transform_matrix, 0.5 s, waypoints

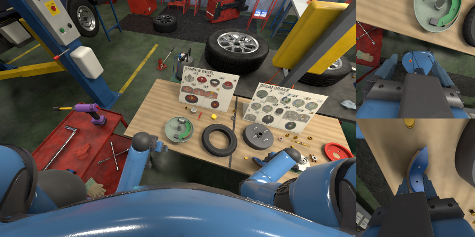R 306 -559 21, 0 1 -100, 96 -27 0, 38. L 334 123 220, 25 -9 -96, -19 -98 4, 94. Base. Camera 99 2 892, 53 2 -85, 3 -100 0
right matrix: 0.268 0.963 0.003 0.306 0.963 -0.268 0.005 -0.559 0.006 0.001 -1.000 0.021; gripper: 0.038
left matrix: 0.950 -0.190 0.246 0.334 -0.173 -0.981 -0.092 0.123 0.259 0.045 -0.965 0.220; gripper: 0.094
base: 0.000 0.000 0.000

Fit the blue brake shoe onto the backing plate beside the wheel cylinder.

right matrix: 0.268 0.963 0.003 0.305 0.963 -0.268 0.005 -0.560 0.005 0.002 -1.000 0.022; gripper: 0.000
left matrix: 0.950 -0.190 0.247 0.333 -0.173 -0.981 -0.092 0.123 0.259 0.045 -0.965 0.220
